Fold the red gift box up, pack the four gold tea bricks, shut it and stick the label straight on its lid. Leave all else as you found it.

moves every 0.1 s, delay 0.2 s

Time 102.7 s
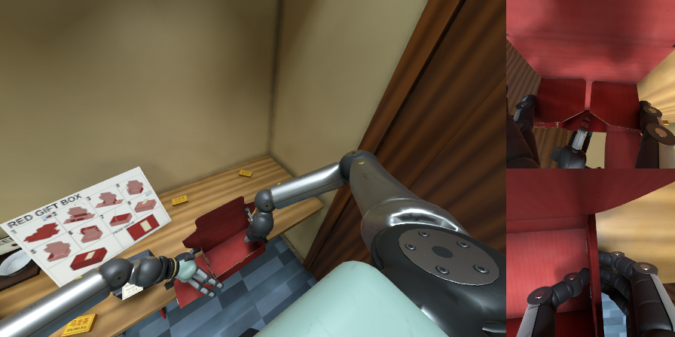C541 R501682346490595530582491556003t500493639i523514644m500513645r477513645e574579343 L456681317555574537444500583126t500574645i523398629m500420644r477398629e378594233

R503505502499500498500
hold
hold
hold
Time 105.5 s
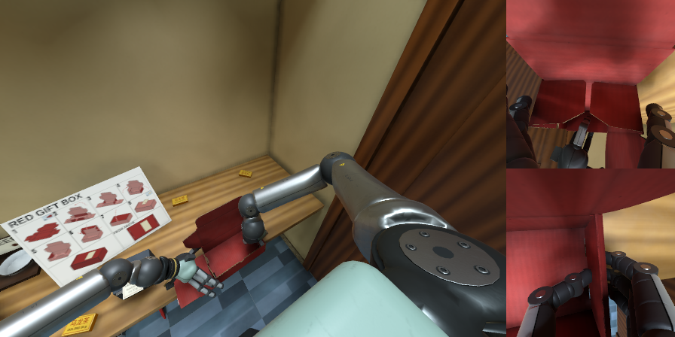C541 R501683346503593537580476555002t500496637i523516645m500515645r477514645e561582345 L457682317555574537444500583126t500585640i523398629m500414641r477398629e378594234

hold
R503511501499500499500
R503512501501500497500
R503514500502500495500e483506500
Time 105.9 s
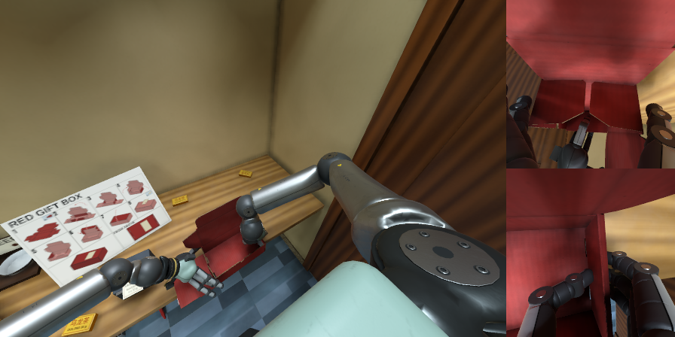C541 R501683346504593537580475554001t500496637i523517645m500515645r477514645e559583345 L456682317555574537444500583126t500585640i523398629m500414641r477398629e378594234

R503516500502500494500e478506500
R503517501502500494500e479506499
Re488505498
Rt500510497i500482494r500485495
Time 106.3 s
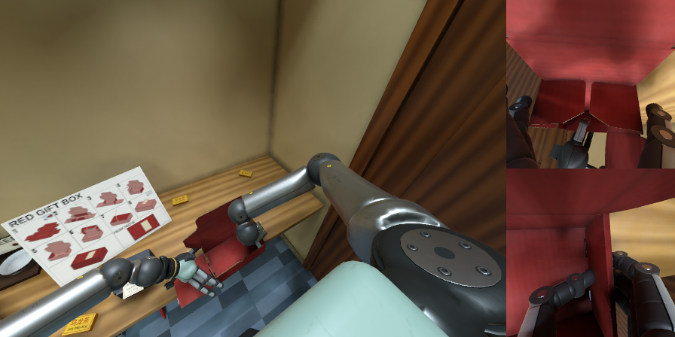C541 R500684346511590542578466553000t500499635i523519646m500517646r477515645e550584346 L457682318555574537444500583126t500585640i523398629m500414641r477398629e379594235

R506513502499500500500
hold
Lt500494504m500501501
hold
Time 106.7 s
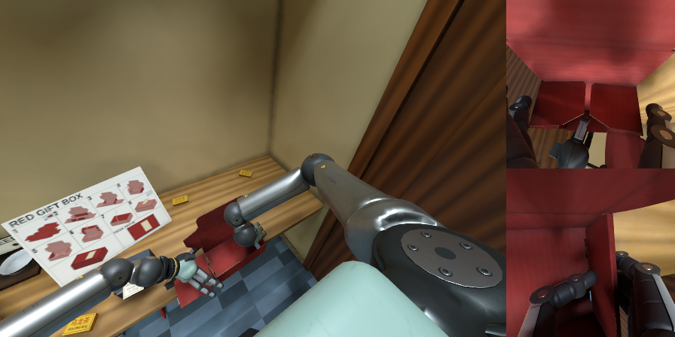C541 R500685346512590543578465552000t500500634i523520646m500518646r477516645e548584346 L457682317556574537444500583126t500585640i523398629m500414641r477398629e379594235

hold
Lm500501500
hold
Lt500499500
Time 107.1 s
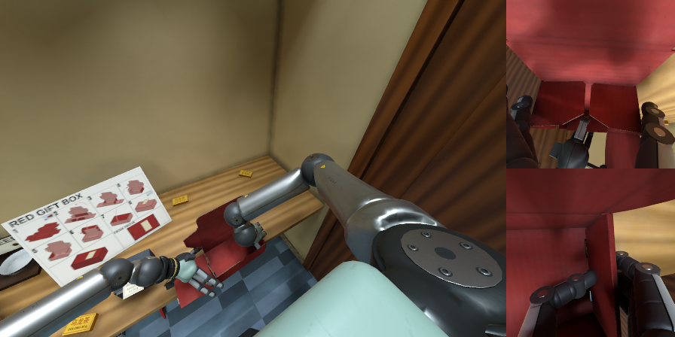C541 R500685346512590543578465552000t500500634i523519646m500518646r477516645e548584346 L457682318556574537444500583126t500579644i523398629m500416642r477398629e379594235

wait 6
L502501502
hold
hold
hold
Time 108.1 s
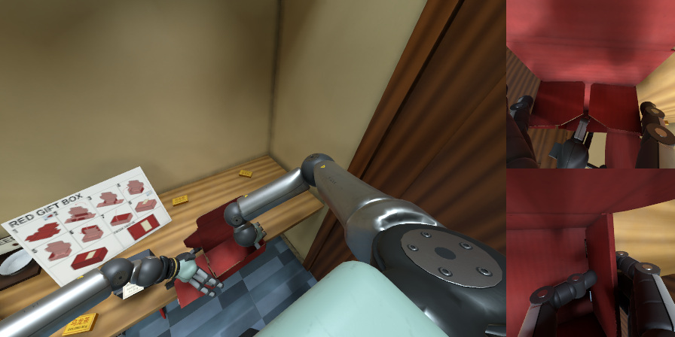C541 R500685346512590543578465552000t500500634i523519646m500518646r477516645e548584346 L457682318556574537444500583126t500579643i523398629m500416642r477398629e379595235

R506508501495500505500t500505501i500485495m500486496r500487496
R506503501492499510500t500500503i500488496m500489497r500491497
R506499501491499512500t500497504i500490497m500491497r500492497
R505496500491499512500t500495505i500491498m500492498r500494498
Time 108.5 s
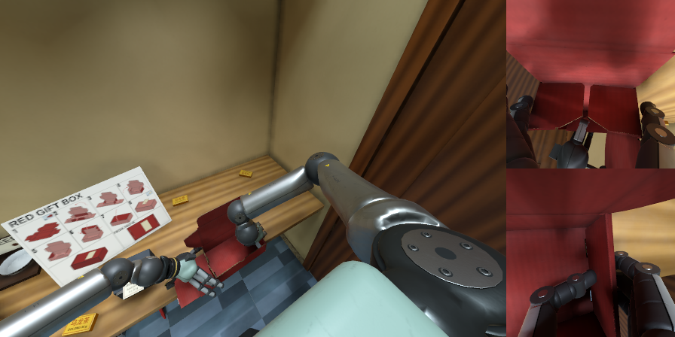C541 R501684346506592538580473554001t500499635i523519646m500518646r477516646e556581346 L457682317556574537444500583126t500579643i523398629m500416642r477398629e379595234

R503494500492500510500t500495505i500494499m500495499r500496499
R501492499494500509500t500496503i500498499m500497499r500498499
R500494499t500496502i500501500m500500499r500499500 L500499499
Rt500495502i500503500m500501500r500501500
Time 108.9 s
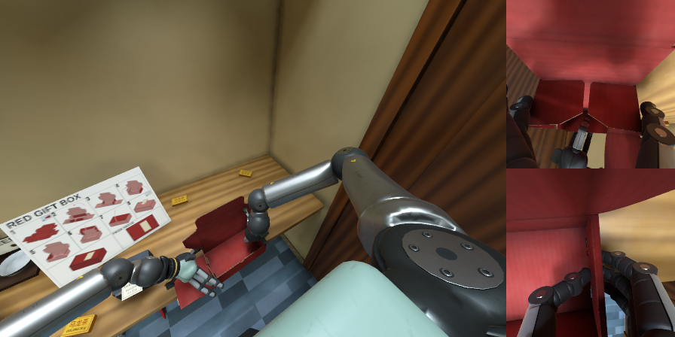C541 R501681345492596527582491556006t500492641i523516646m500516646r477515646e571577343 L457682317555575537444500583126t500579643i523398629m500416642r477398629e378594233

Rt500497502i500501501m500500501r500499501
Ri500498500m500500501r500499500 Lm500501501
Rr500499500
Rt500499501r500500501 Lm500502502
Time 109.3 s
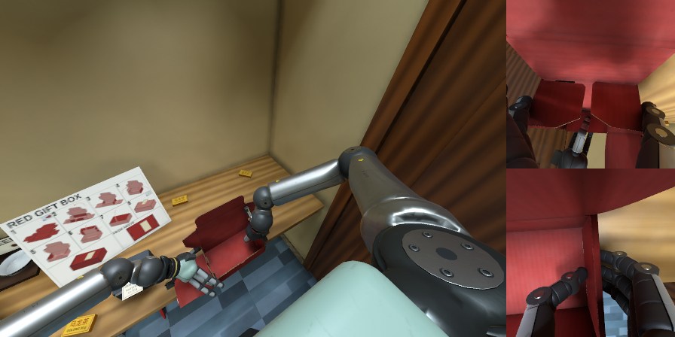C541 R501681345490596527582493556013t500487643i523518647m500517647r477517647e573576343 L457682317555575537444500583126t500579643i523398629m500415641r477398629e379594233

Ri500499500m500498499r500501500 Lt500499501m500495497r500505504
Rt500498501 Lt500497502m500488492r500513510
Rr500498499 Lt500495502m500486489r500513510
Rm500499500 Lt500494502m500491493r500510507
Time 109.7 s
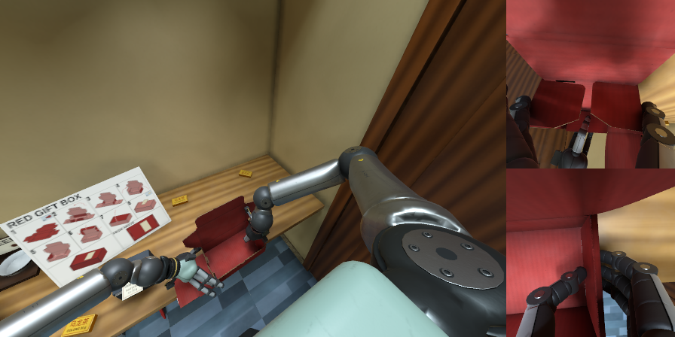C541 R501681345490596527582493556014t500486644i523518647m500517647r477517647e573576343 L457682317555575537444500583126t500579644i523398629m500410639r477402632e379594233

Lt500496501m500500499r500512508
Ri500499500r500499500 Lm500504503r500513508
Lt500499500r500512508
Lt500501500r500512507
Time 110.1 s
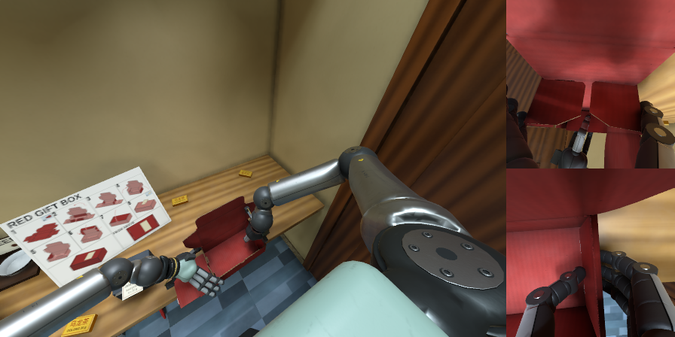C541 R501681345490596527582493556015t500485645i523518647m500517647r477517647e573576343 L457682317556574537444500583126t500576644i523398629m500403633r477409638e378594233

Lt500505498r500511506
Lt500506498m500501501
hold
Lt500503499r500495497
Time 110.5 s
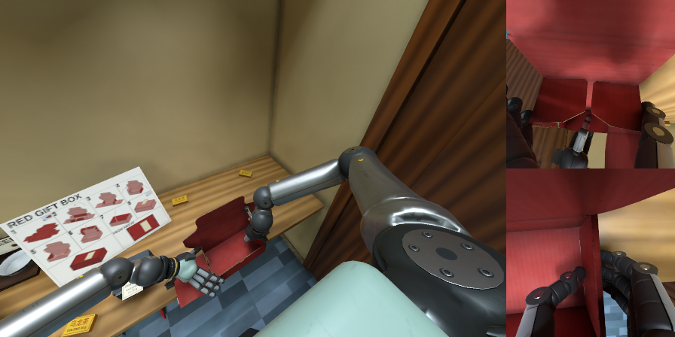C541 R501681345490596527582493556015t500484645i523518647m500517647r477517647e573577343 L457681317556574536445501583126t500580643i523398629m500406635r477415642e378594234

Ri500499500 Lr500491494
Lt500501499r500490493
L499501498499501499500t500501499r500492494
L498502498497502498500t500502499r500498498
